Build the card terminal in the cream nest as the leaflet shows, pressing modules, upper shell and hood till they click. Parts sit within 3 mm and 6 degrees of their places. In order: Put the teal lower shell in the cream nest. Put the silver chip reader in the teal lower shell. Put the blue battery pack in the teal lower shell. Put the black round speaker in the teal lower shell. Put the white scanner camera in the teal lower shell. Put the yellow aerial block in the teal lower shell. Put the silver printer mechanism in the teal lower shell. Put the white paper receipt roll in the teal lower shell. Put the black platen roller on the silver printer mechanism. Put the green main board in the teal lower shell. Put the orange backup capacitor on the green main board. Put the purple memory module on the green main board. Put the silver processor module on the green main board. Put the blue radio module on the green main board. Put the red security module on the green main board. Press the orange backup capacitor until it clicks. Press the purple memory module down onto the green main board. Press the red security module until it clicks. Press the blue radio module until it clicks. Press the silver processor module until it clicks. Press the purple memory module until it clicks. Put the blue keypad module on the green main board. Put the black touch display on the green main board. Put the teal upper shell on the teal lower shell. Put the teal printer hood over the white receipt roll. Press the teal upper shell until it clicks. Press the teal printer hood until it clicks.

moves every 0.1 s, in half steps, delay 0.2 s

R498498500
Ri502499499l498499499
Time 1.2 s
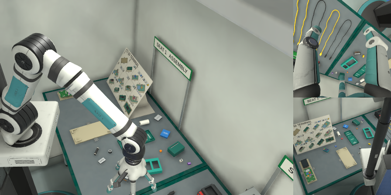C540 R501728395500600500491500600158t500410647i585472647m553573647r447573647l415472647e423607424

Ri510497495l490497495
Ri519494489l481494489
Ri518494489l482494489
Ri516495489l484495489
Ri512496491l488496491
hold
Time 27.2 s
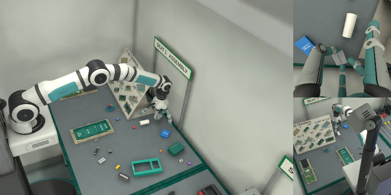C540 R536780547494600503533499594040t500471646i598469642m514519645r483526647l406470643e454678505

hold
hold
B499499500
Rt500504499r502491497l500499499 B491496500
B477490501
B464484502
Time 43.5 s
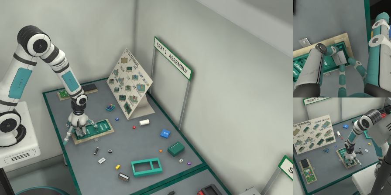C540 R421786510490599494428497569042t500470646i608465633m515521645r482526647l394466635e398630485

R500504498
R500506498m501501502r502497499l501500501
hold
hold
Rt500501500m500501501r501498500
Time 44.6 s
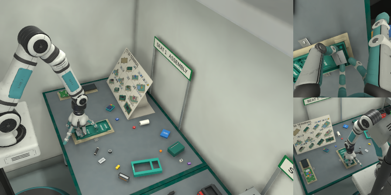C540 R422786510490599495428496569043t500469647i608465633m516521644r482526647l394466635e399631485

R498494498t500499500r498501500
R498494498m500501501r498501500
hold
Ri502500499m501501501r500499500l498499498
Ri503499497m501502501r501499500l496499497
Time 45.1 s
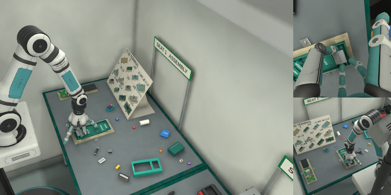C540 R422785510490599494428497569046t500468647i608465633m517522645r481527647l393465634e398630484

Ri503499497m502502501r501498500l495498496
Ri504499496
Rm501502501l498499498
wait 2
R500492498
R500482498
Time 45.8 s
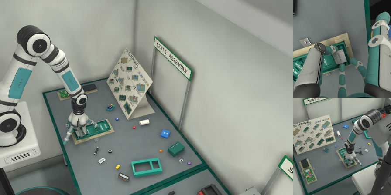C540 R422785510490599494428497569047t500468647i609465633m518525647r481526647l388463630e398630484

R504472497500504500500
R512466498500510500500
R524470499500518500500
R536482501500528498500
R540494501500532498500
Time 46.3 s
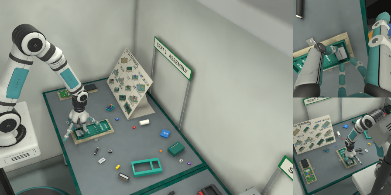C540 R424779510490599495432497573047t500468647i609465633m518525647r481526647l388463630e395627481

R540500501500532498500
R536502501500528498500
R530502500500524498500
R522502499500518500500
R514502500500512500500
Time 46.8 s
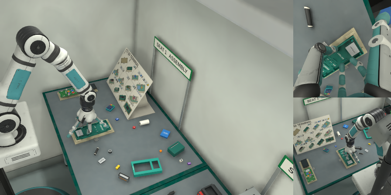C540 R434778511490599497453498588047t500468647i609465633m518525647r481526647l388463630e399629480

R508500499
R502498498502502498500
hold
hold
hold
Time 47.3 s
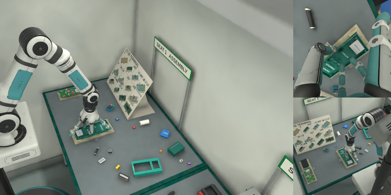C540 R437779511490600499462497593047t500468647i609465633m518525647r481526647l388463630e401630480

B504499500
B513494500
B525488500
B535484500
B538483500
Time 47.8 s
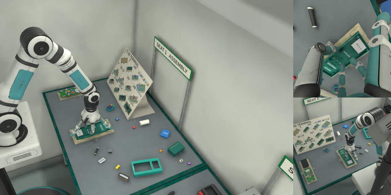C540 R440779512491600499462498593047t500468647i609465633m518525647r481526647l388463630e404630480

B535484500
B526488500
B513494500
hold
hold
